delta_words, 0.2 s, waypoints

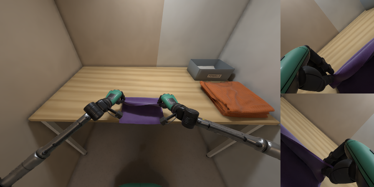R 122 432 392, -17 85 50, -28 -53 80, 0, tips 15 44 124, 22 52 126, 3 49 126, -12 46 122, -27 48 109. L -112 425 418, 18 85 50, -30 53 -79, 0, tips 15 -39 125, 22 -55 127, 3 -49 127, -13 -47 122, -28 -49 109. Base. Head 0 34. Camera 505, 0 66 75, 100 0 0

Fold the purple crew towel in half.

R down 13 near 24 tipaway 0t506540474i496473486m502487492r500501500l500501500 L left 1 down 10 near 21 tipaway 0t507456473i497528485m503515490r500500500l500500500 B500500500
